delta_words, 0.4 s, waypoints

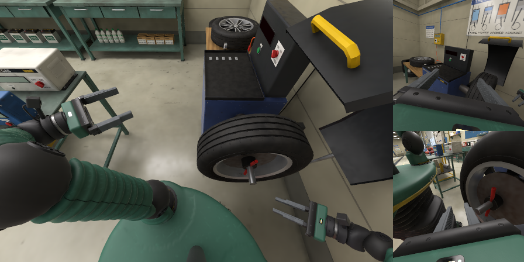R 325 640 74, -78 44 45, 46 -11 88, 34. L -245 330 335, 80 7 59, 59 9 -81, 110. Base. Camera 1488, 0 83 56, 100 0 0

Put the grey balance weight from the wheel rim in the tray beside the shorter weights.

R right 5 down 150 away 34 tipnear 7 cw 1 tipright 5 L right 0 tipaway 0 B500500500
